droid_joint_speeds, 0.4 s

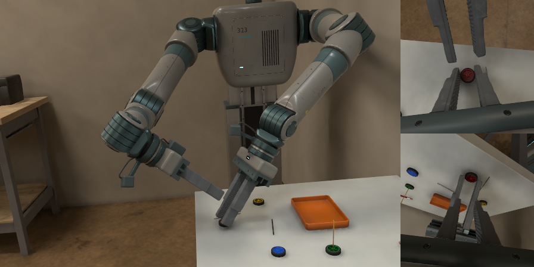R joints 57 24 -27 49 -96 105 79, 712 -219 90, -19 71 -67, -93 -36 -11, 26. L joints 89 -5 -128 60 131 -24 147, 712 -199 22, 15 -55 -82, -97 -25 0, 29. Torso joints 723. Camera 1529 -245 458, -96 0 -27, 3 100 -8

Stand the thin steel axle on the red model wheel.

[-0.07, 0.07, -0.05, 0.24, 0.06, -0.05, -1.35, 0.80, -0.06, 0.07, 0.10, -0.11, 0.00, -0.12, -0.15, 0.85, 0.000]
